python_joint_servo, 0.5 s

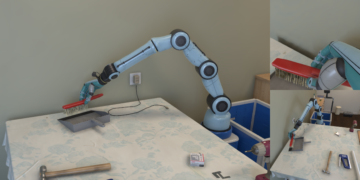R joints 21 24 12 86 -48 22 104, 1023 -325 102, 46 11 -88, 24 -97 0, 30, tips 18 31 148, 24 79 149, 5 79 149, -15 74 145, -33 76 130. Camera 1496 1452 815, -39 -86 -33, -91 41 1
arm.servo_j([0.362, 0.418, 0.206, 1.500, -0.833, 0.389, 1.819])
arm.gripper.move(0.030)
arm.move_thumb(0.018, 0.031, 0.148)
arm.move_index(0.024, 0.079, 0.149)
arm.move_middle(0.005, 0.079, 0.149)
arm.move_ring(-0.015, 0.074, 0.145)
arm.move_little(-0.033, 0.076, 0.130)

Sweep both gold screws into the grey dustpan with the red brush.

arm.servo_j([0.361, 0.456, 0.227, 1.464, -0.871, 0.364, 1.859])
arm.gripper.move(0.015)
arm.move_thumb(0.021, 0.058, 0.139)
arm.move_index(0.024, 0.060, 0.143)
arm.move_middle(0.005, 0.072, 0.147)
